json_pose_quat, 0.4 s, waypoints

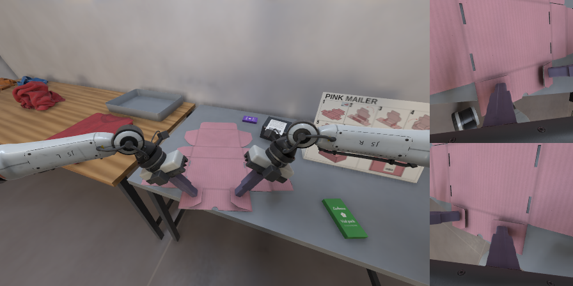R 412 -80 812, -7 49 -87, -9 -87 -48, 0. L 416 73 802, -2 -50 -86, -4 -86 50, 0. Base. Head 0 40. Camera 154 0 1237, 77 0 -64, 0 -100 0
{"right": {"position": [0.412, -0.080, 0.812], "rotation": [0.252, -0.966, 0.035, 0.045], "gripper": 0.000}, "left": {"position": [0.416, 0.073, 0.802], "rotation": [0.261, 0.965, -0.020, -0.004], "gripper": 0.000}, "base": [0.000, 0.000, 0.000], "head": [0.001, 0.699]}

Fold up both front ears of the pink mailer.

{"right": {"position": [0.412, -0.078, 0.801], "rotation": [0.259, -0.966, 0.020, -0.004]}, "left": {"position": [0.416, 0.072, 0.794], "rotation": [0.259, 0.966, -0.020, -0.006]}}
